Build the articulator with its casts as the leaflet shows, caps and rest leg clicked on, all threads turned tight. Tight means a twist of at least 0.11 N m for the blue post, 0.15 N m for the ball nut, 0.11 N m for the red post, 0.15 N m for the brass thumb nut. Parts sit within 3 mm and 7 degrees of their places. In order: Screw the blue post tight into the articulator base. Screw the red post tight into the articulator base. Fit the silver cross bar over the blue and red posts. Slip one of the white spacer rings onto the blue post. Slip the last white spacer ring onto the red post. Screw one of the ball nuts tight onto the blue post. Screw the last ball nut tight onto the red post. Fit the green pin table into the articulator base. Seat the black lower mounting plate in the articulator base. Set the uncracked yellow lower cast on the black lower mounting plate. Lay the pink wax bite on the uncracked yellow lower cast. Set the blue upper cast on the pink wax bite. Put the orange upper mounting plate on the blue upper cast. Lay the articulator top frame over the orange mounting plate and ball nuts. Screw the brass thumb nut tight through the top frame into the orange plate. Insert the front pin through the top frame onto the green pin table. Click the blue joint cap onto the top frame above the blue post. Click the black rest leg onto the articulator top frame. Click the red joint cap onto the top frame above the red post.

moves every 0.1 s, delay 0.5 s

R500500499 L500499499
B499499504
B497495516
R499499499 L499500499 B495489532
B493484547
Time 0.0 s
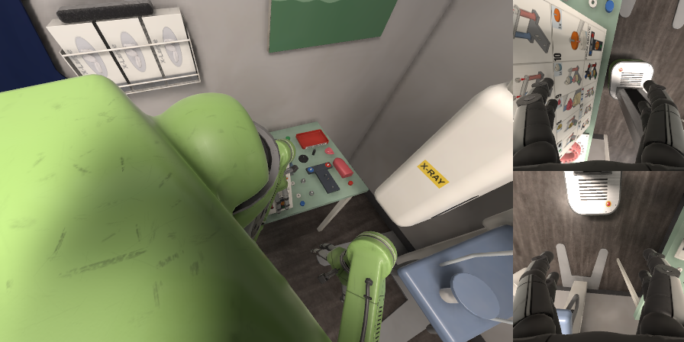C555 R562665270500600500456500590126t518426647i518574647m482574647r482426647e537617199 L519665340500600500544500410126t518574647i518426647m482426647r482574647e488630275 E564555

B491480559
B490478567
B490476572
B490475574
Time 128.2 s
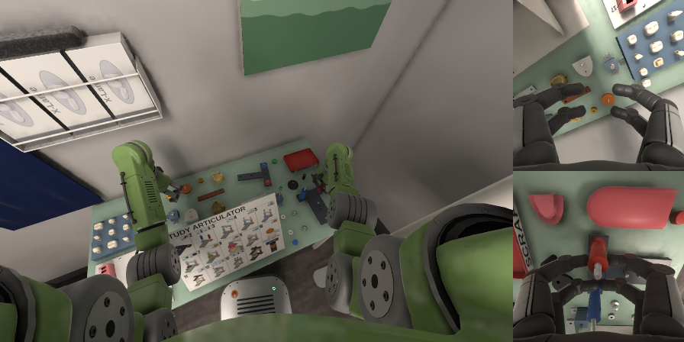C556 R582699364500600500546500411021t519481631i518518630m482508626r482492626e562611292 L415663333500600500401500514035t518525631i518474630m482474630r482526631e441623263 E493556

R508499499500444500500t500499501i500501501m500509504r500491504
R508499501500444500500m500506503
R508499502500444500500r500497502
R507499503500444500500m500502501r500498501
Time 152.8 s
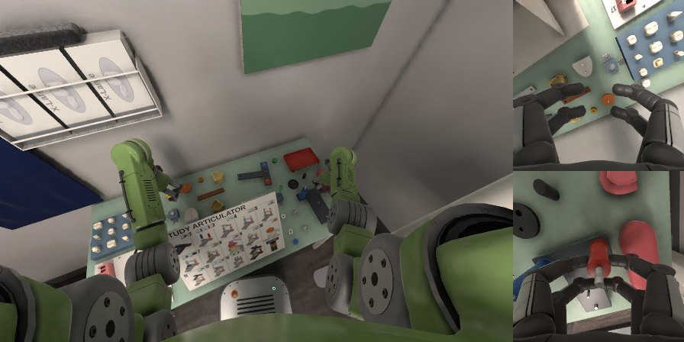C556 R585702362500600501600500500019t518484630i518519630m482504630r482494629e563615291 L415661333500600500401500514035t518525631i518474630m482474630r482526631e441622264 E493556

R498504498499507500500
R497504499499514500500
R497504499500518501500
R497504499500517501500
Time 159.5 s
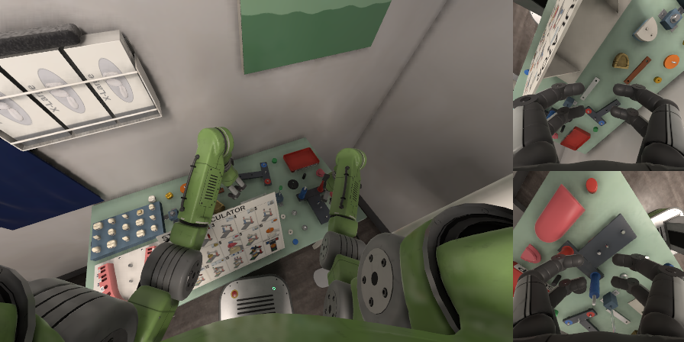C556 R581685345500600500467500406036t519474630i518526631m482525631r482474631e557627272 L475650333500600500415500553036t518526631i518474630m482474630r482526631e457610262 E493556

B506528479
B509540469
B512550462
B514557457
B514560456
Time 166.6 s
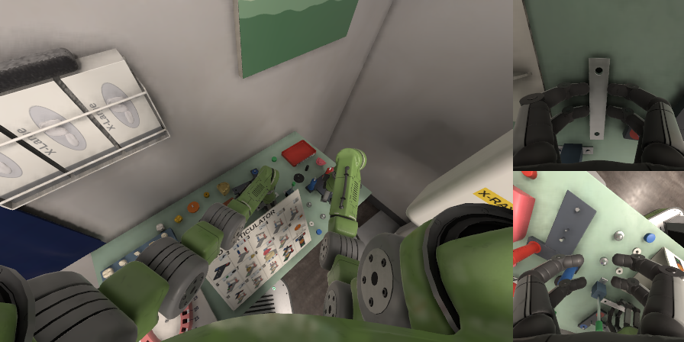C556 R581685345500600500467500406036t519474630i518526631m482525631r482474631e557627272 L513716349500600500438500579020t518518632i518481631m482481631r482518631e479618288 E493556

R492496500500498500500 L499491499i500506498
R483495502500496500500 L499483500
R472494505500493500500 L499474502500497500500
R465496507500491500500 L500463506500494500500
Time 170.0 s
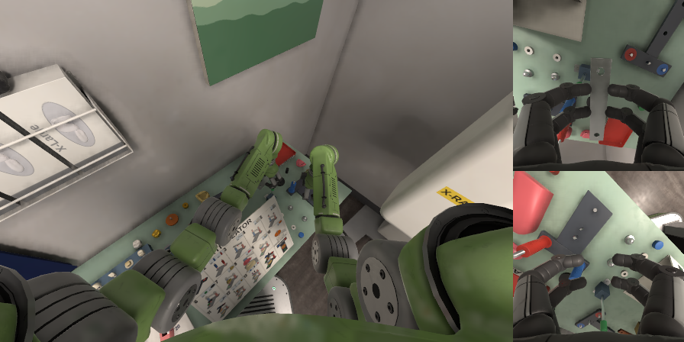C555 R562684350501600501485501401036t519474630i518526631m482525631r482474631e555628274 L514676359501600500419501559020t518519629i518483629m482482629r482518630e481611291 E493556

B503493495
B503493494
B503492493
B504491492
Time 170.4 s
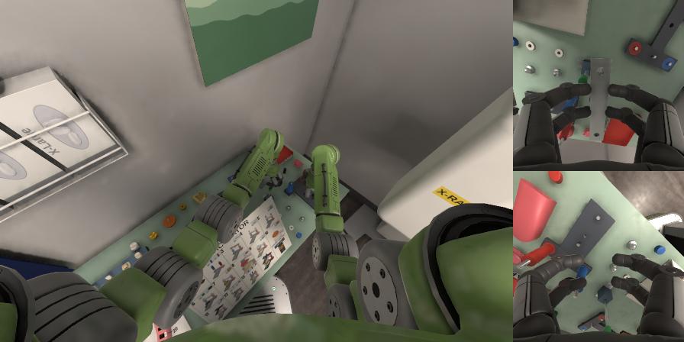C556 R560686349500600500485500401036t519474630i518526631m482525631r482474631e550627272 L513677358500600499420500559020t518519629i518483629m482482629r482518630e477610289 E493556

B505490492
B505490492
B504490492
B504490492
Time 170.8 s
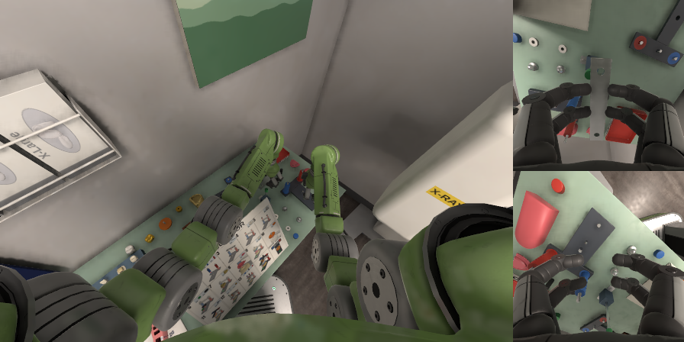C555 R562685350500600500485500401036t519474630i518526631m482525631r482474631e553628273 L514676359500600500420500559020t518519629i518483629m482482629r482518630e479610290 E493556

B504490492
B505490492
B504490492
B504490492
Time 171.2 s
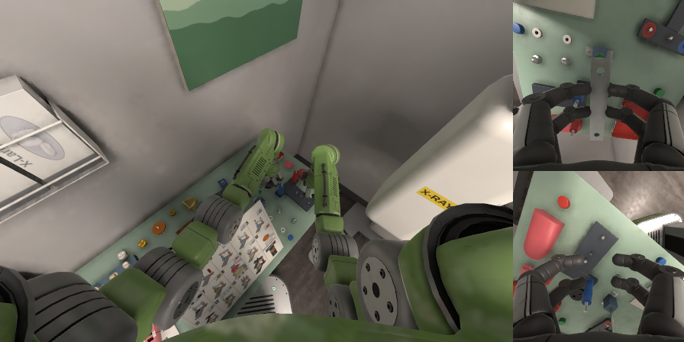C556 R561685349500600500485500401036t519474630i518526631m482525631r482474631e551627272 L514677358500600500420500559020t518519629i518483629m482482629r482518630e478610289 E493556

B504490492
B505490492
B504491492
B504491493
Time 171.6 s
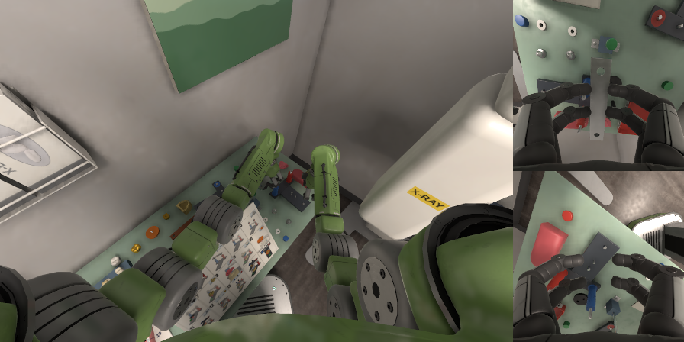C556 R561685350500600500485500401036t519474630i518526631m482525631r482474631e552628273 L514677359500600500420500559020t518519629i518483629m482482629r482518630e478610290 E493556

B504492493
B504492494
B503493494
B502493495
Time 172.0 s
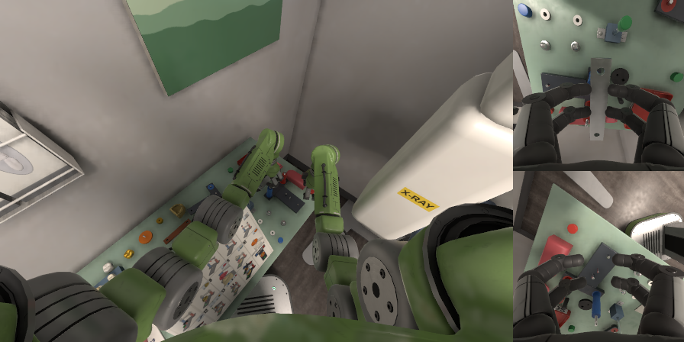C556 R561685350500600500485500401036t519474630i518526631m482525631r482474631e551628273 L514677358500600500420500559020t518519629i518483629m482482629r482518630e478610290 E493556

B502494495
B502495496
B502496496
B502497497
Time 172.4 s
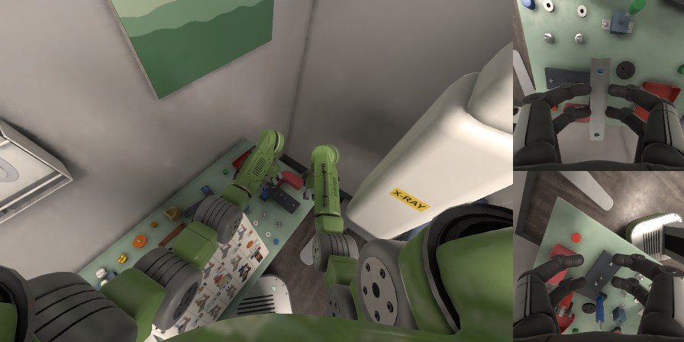C556 R561685350500600500485500401036t519474630i518526631m482525631r482474631e552628273 L514677358500600500420500559020t518519629i518483629m482482629r482518630e478610290 E493556

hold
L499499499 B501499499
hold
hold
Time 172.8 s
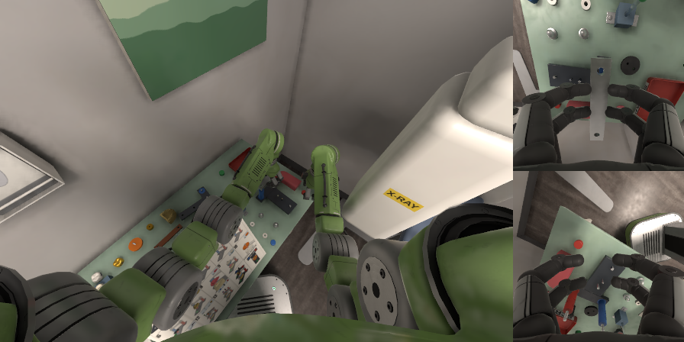C556 R561685350500600500485500401036t519474630i518526631m482525631r482474631e551628273 L514677358500600500420500559020t518519629i518483629m482482629r482518630e478610290 E493556

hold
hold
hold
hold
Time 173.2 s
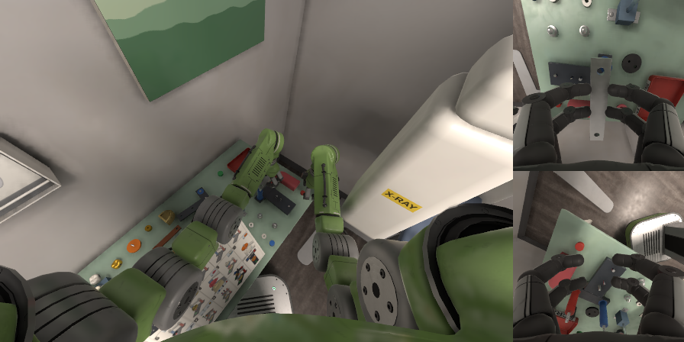C556 R561685350500600500485500401036t519474630i518526631m482525631r482474631e552628273 L514677358500600500420500559020t518519629i518483629m482482629r482518630e478610290 E493556

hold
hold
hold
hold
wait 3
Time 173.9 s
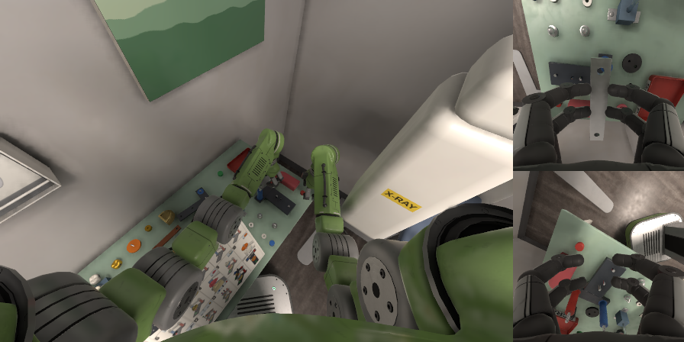C556 R561685350500600500485500401036t519474630i518526631m482525631r482474631e552628273 L514677358500600500420500559020t518519629i518483629m482482629r482518630e478610290 E493556

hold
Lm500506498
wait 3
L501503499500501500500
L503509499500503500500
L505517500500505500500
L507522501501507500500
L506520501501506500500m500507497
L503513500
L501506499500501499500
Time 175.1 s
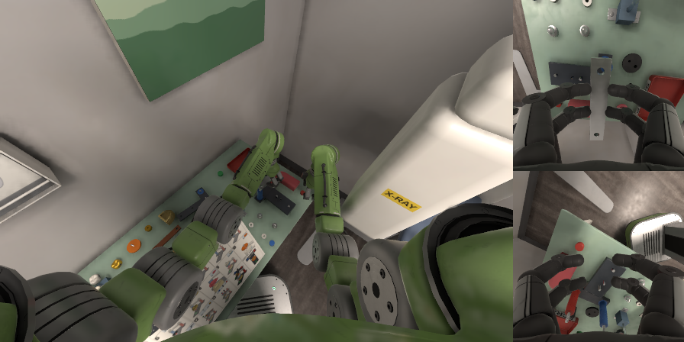C556 R561685350500600500485500401036t519474630i518526631m482525631r482474631e552628273 L514678359500600500420500560020t518519629i518483629m482482629r482518629e479610290 E493556

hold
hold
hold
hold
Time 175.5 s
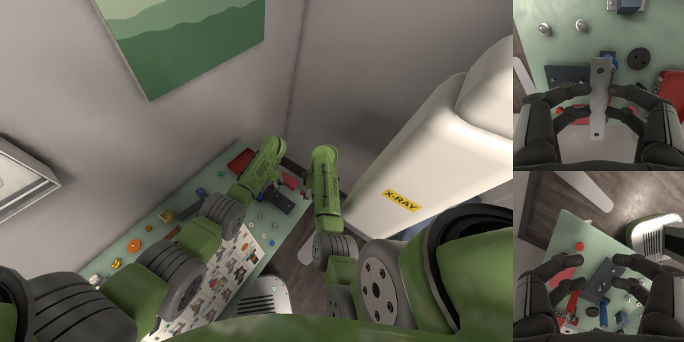C556 R561685350500600500485500401036t519474630i518526631m482525631r482474631e552628273 L517686359499600500425500567020t518519629i518483629m482482629r482518629e481610292 E493556

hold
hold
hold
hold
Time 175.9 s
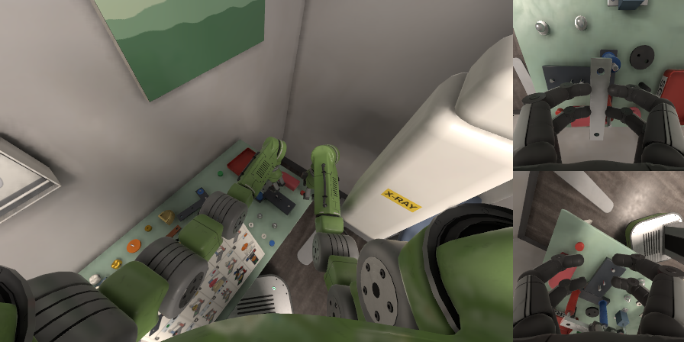C556 R561685350500600500485500401036t519474630i518526631m482525631r482474631e552628273 L517687359500600500426500567020t518519629i518483629m482482629r482518629e481610293 E493556

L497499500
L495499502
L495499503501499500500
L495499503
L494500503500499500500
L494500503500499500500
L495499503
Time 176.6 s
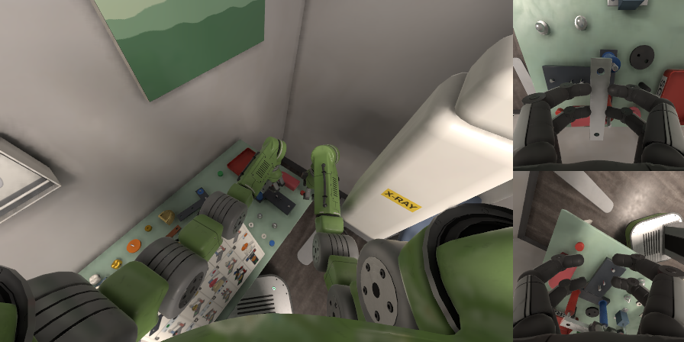C556 R561685350500600500485500401036t519474630i518526631m482525631r482474631e552628273 L517688360500600500426500567020t518519629i518483629m482482629r482518629e481610293 E493556

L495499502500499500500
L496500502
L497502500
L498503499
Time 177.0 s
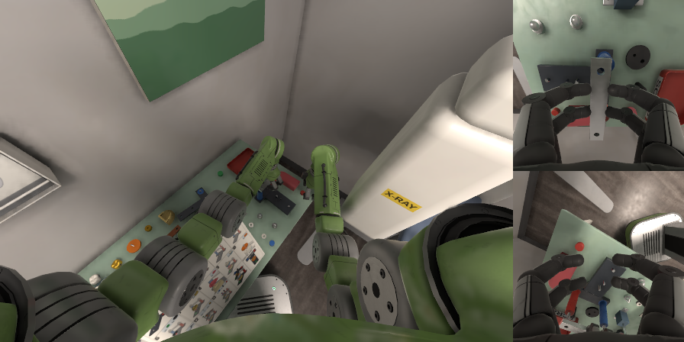C556 R561685350500600500485500401036t519474630i518526631m482525631r482474631e552628273 L515688362500600500425500566020t518519629i518483629m482482629r482518629e480609294 E493556

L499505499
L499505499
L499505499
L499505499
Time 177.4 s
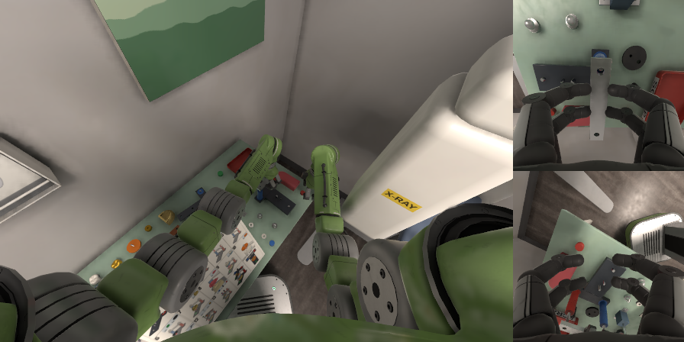C556 R561685350500600500485500401036t519474630i518526631m482525631r482474631e552628273 L514688363500600500424500565020t518519629i518483629m482482629r482518629e480609295 E493556

L500504499
L499505498
L499505498
L499504499
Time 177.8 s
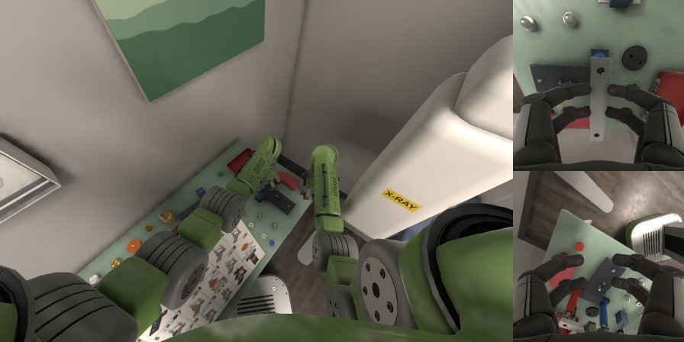C556 R561685350500600500485500401036t519474630i518526631m482525631r482474631e552628273 L513691363500600500424500565020t518519629i518483629m482482629r482518629e480609296 E493556

L499504499
L499504499
L499503499
hold
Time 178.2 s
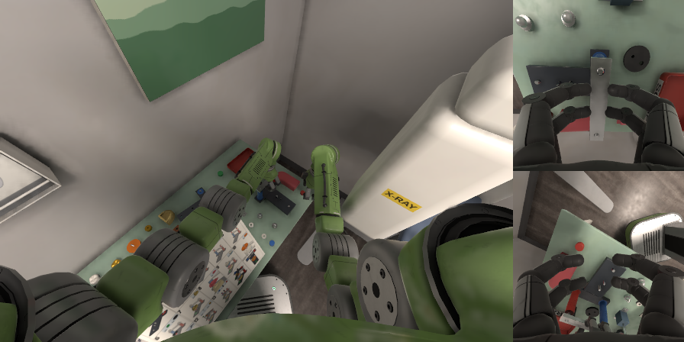C556 R561685350500600500485500401036t519474630i518526631m482525631r482474631e552628273 L513693363500600500424500565020t518519629i518483629m482482629r482518629e480609296 E493556

L499501498
hold
Rt500501500i500499500 Li500505498m500506497r500493497
Lt500499499i500502499m500503499r500497499
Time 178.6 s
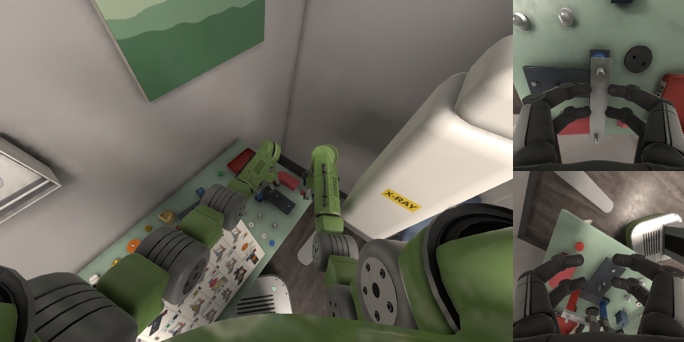C556 R561685350500600500485500401036t519474630i518526631m482525631r482474631e552628273 L513695363500600500424500565019t518519629i518483629m482482629r482517629e481608297 E493556

L499500499t500501500i500500501m500500501r500500501
Li500499500m500499500r500501500
R499499499 Lt500502500i500498500m500498500r500502500
R496497498500498500500 L499496498t500502500i500498499m500498499r500502499
R491494495500495500500 L498489498t500505501i500495500m500495500r500505500
R481491490499491500500 L490480495500501500500t500505501i500494501m500494501r500506501
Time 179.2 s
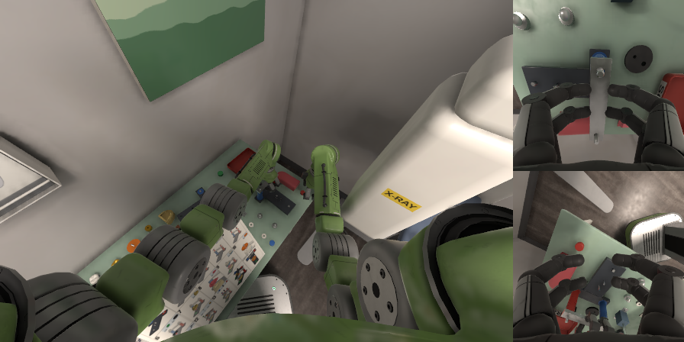C556 R561685350500600500485500401034t519475630i518525630m482525631r482474631e552628273 L514695363500600500424500565020t518519628i518483629m482482629r482518629e481608298 E493556

R470490485499486501500 L479474490500503500500t500504501i500494501
R459490479499480501500 L465472484500506500500t500502501i500496501r500503501
R451493475498476502500 L453473480500508500500i500498501
R446496473498474502500 L445475477500509500500
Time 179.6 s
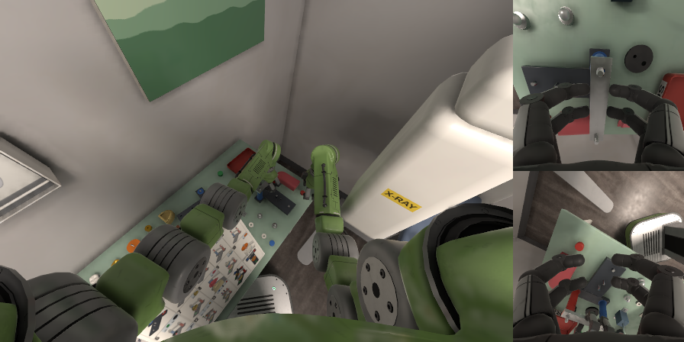C556 R560685349500600500487500401034t519475630i518525630m482525631r482474631e551627272 L513694363500600500424500565025t518521628i518481629m482480629r482520629e480608296 E493556

R444499473498473503500 L444475477499510500500
R445501473498473503500 L444475478499510501500
R445501474498473503500 L444475479499510501500
R445501474498473503500 L445476478499510501500
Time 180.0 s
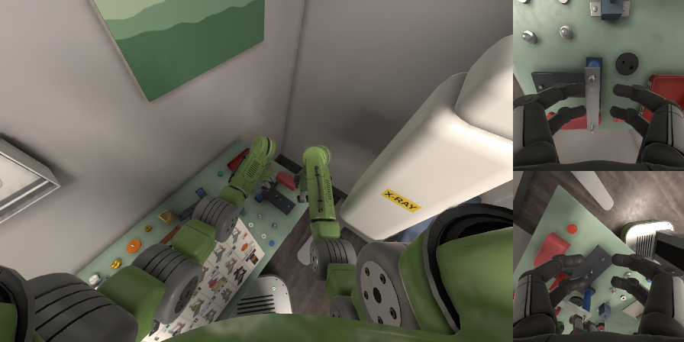C556 R547681343499600499510499401034t519475630i518525630m482525631r482474631e548627266 L503684359500600501428500569036t518526630i518474630m482474630r482525630e471616286 E493556

R444501473498472504500 L445476478499510501500e480489478
R445502472498473504500 L444475478499510501500
R447504474499474504500 L444475478499510501500
R461515481499482504500 L444476477499510501500
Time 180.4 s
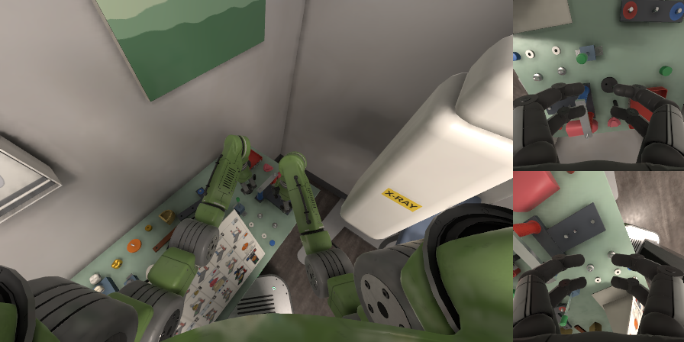C556 R524681332498600496547497412034t519475630i518525630m482525631r482474631e546628261 L481674351501600501438499579037t518526630i518474631m482474630r482526630e460619274 E493556

R479527489499491502500 L444475478499510501500
R493527496 L445477478499510501500
R499519499 L446480478499510501500e488490491
R501510500 L450485479499509501500e489496494
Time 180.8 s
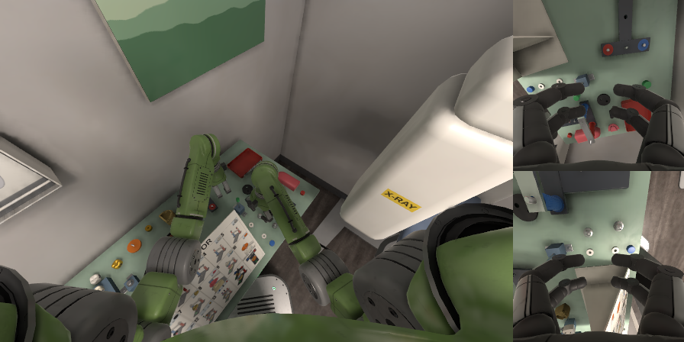C556 R501682321496600492578498437034t519475630i518525630m482525631r482474631e542628260 L458664342501600501450499587037t518526630i518474631m482474630r482526630e452615265 E493556

L457490482499507501500e491497497
L468495487499505501500e493497498
L480499491499503501500e495499499
L490500495500502501500e498501500
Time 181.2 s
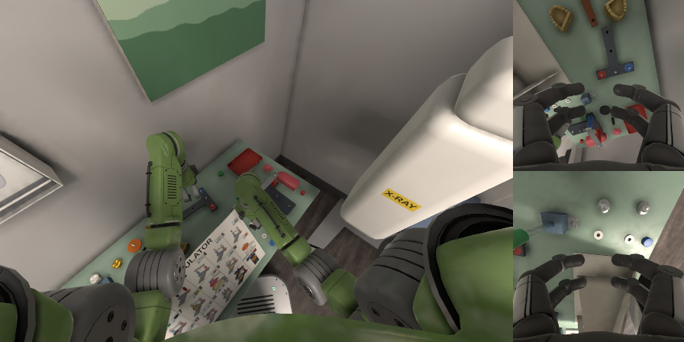C556 R493691317496599491585499448034t519475630i518525630m482525631r482474631e541631261 L435654334501600501463499593037t518526630i518474631m482474630r482526630e447610259 E493556

Le499501499
hold
hold
hold
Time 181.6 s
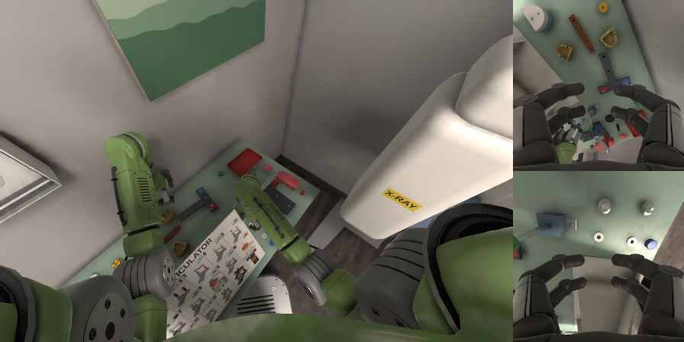C556 R493693318495599491585499447034t519475630i518525630m482525631r482474631e541631261 L419650327501600500472500596037t518526630i518474631m482474630r482526630e444609257 E493556

L501500499
R501500499 L502501499
hold
hold
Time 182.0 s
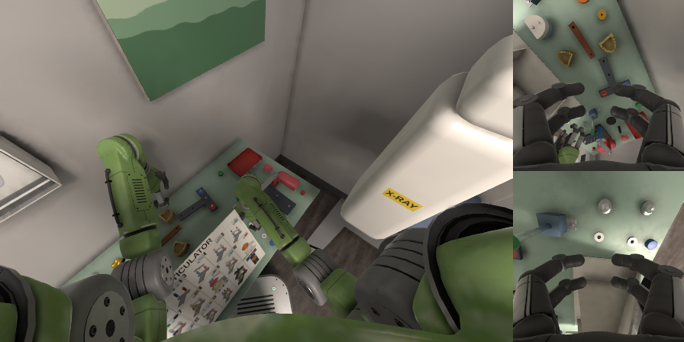C556 R493692318495599491585499447034t519475630i518525630m482525631r482474631e541631261 L417650327500600501473500596037t518526630i518474631m482474630r482526630e444609257 E493556

R501500499
hold
hold
R501503499
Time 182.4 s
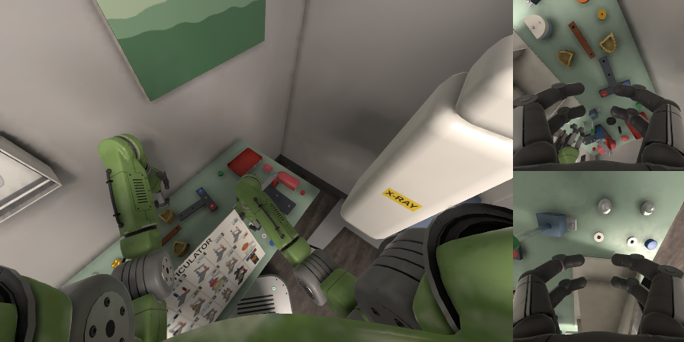C556 R493693318495599491585499447034t519475630i518525630m482525631r482474631e541631260 L417651327500600501473500596037t518526630i518474631m482474630r482526630e444609257 E493556

R502508499500500501500
R502517499
R502526499
R502532499
R501534499
R501531499
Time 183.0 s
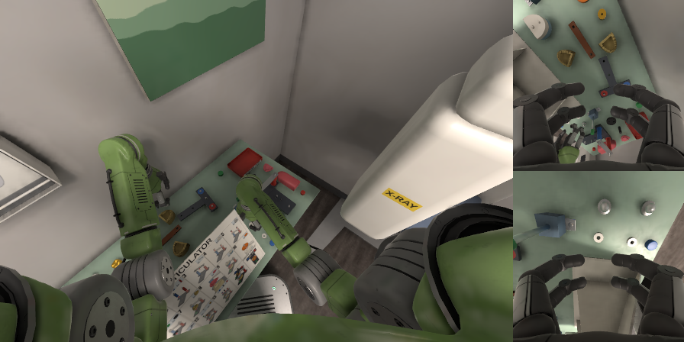C556 R493694318495599491585500447034t519475630i518525630m482525631r482474631e541632260 L417651327500600501473500596037t518526630i518474631m482474630r482526630e444609257 E493556

R500527499
R500520499 L501499499
R501513499
R501506499
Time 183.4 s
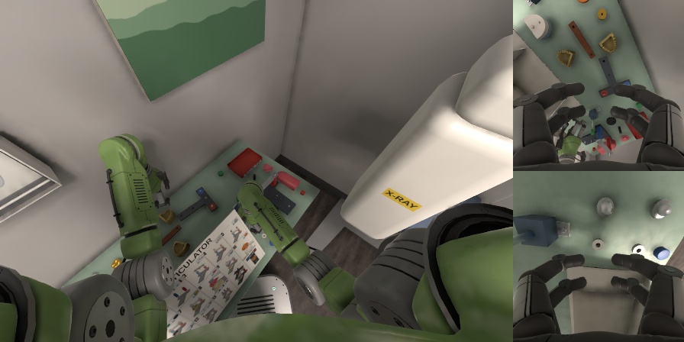C556 R494707318495599490585500447034t519475630i518525630m482525631r482474631e541634261 L417651327500600501473500596037t518526630i518474631m482474630r482526630e444609257 E493556

R501502499
hold
hold
Rt499503500i500497501m500496500r500504500
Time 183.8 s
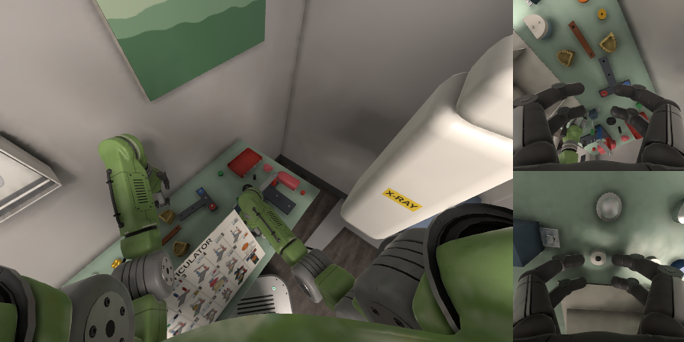C556 R494716318494599490585500447034t519475630i518525630m482525631r482474631e540636262 L417650327500600501473500596037t518526630i518474631m482474630r482526630e444609257 E493556

Rt499509500i500491501m500490500r500510500
Rt500511500i500489501m500488500r500512500
Rt500509500i500490500m500493500r500507500
Rt500503500i500498500m500495500r500505500
Rt500495499i500497499m500499499r500502499
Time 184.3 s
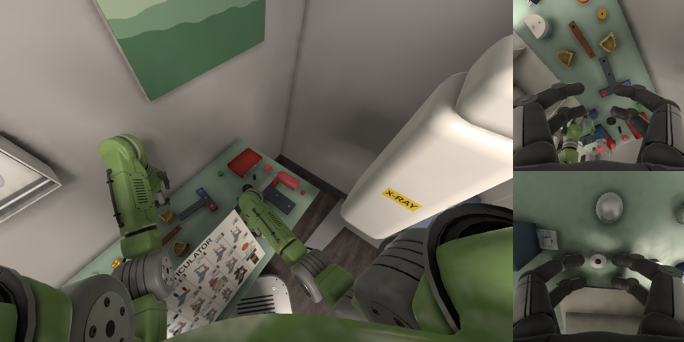C556 R494717318495599491585500447033t519476630i518524630m482525631r482475631e540636262 L417650327500600501473500596037t518526630i518474631m482474630r482526630e444609257 E493556

Rt500497498i500494497m500496497r500504497
Rt500501498i500491496m500494496r500506496
R500498499t500504498i500494497m500494497
R500493499t500507498i500493498m500493498r500507498
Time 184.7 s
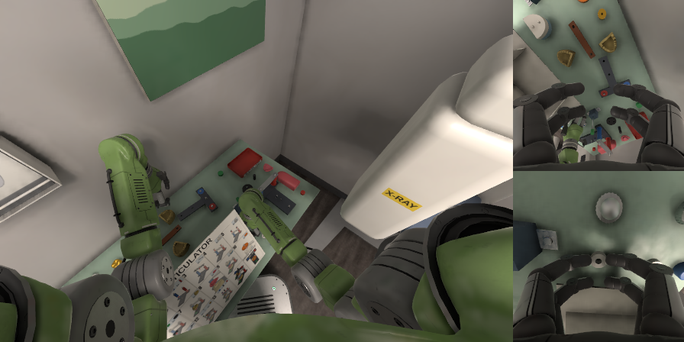C556 R494716318494599491585500447016t518484631i518517631m482515631r482485631e540636262 L417650327500600501473500596037t518526630i518474631m482474630r482526630e444609257 E493556

R501485499i500493498
R501474499t500507498i500492498
R501462502500501500500i500490496m500497499r500503499
R502452506500505500500m500497499
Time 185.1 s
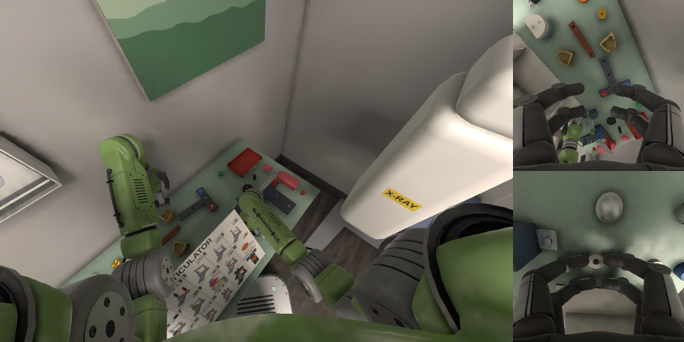C556 R494716318494599491585500447016t518481630i518513629m482509627r482491627e540636262 L417650327500600500473500596037t518526630i518474631m482474630r482526630e444609257 E493556

R503448514500509500500
R505450528500513499500
R507459541500517499500
R509476550499518500500
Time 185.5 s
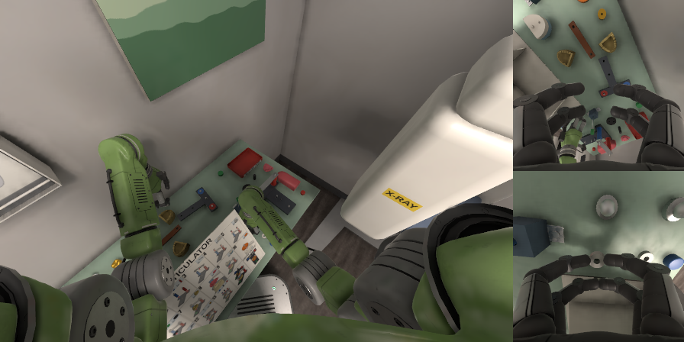C556 R494706318494599491585500447015t518483631i518514631m482506627r482494627e541634260 L417650327500600500473500596037t518526630i518474631m482474630r482526630e444609257 E493556

R510491552499517500500
R510501547500515500500
R508504537501512500500
R506505523501508500500
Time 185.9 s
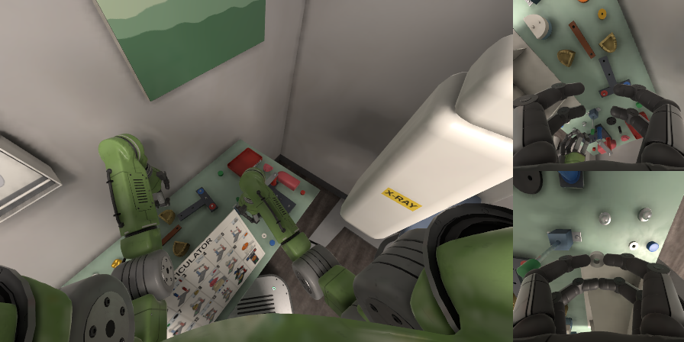C555 R496687329493600493574500433015t518483631i518514631m482506627r482494628e539629267 L417650327500600501473500596037t518526630i518474631m482474630r482526630e444609258 E493556

R503504512501504500500
R501502504
hold
hold
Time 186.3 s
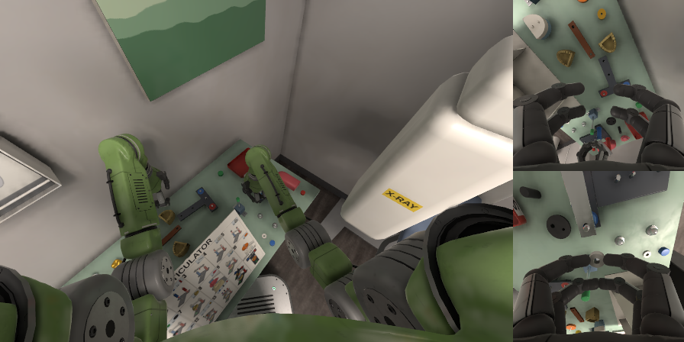C556 R499685348491599493558499418015t518483631i518514631m482506627r482494628e536625281 L417651327500600500473500596037t518526630i518474631m482474630r482526630e444609256 E493556

hold
hold
hold
hold
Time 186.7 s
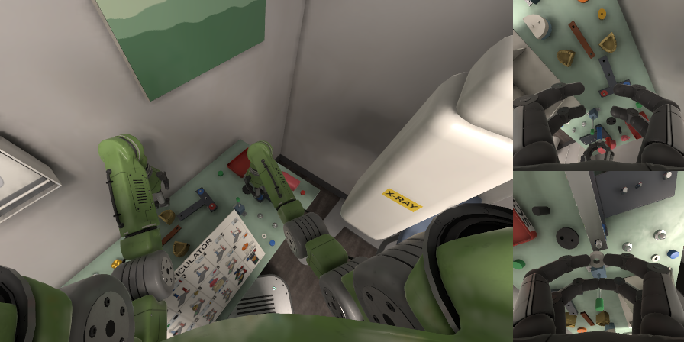C556 R500687352491599494555500416015t518483631i518514631m482506627r482494628e535624284 L417650327500600501473499596037t518526630i518474631m482474630r482526630e444609257 E493556

R501499499
R503500500501500500500
R506500501502500501500
R507501501
R506500501501500502500
R506501501501500502500
R506501501
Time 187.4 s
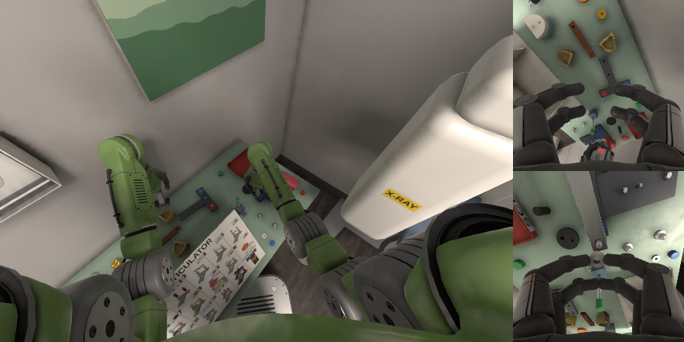C556 R500687352491599494555500416015t518483631i518514631m482506627r482494628e535624284 L417650327500600501473500596037t518526630i518474631m482474630r482526630e444609257 E493556

R504502501501500501500
R502504500
R501505499
R501505499
